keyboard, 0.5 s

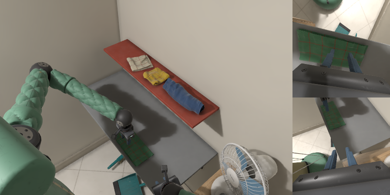R 69 990 425, -15 79 59, 90 -15 42, 29. L -116 1108 724, -2 100 3, -62 -4 78, 42. Base. Camera 1164, 0 72 69, 100 0 0

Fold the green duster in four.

L> d36 f2 s32 x3
